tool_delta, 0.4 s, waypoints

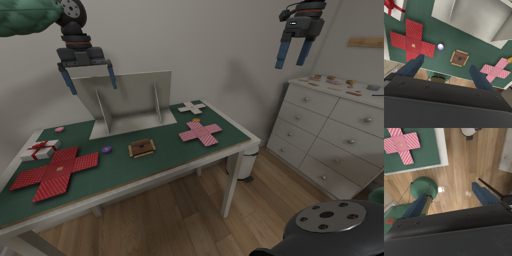R 329 85 522, 0 100 0, 87 1 50, 110. L -333 156 489, 0 100 0, 87 1 50, 110. Base. Head -30 33. Camera 423, 0 55 84, 100 0 0

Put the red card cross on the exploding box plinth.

R501498499500500500500 L501498501500500500500 B486476451
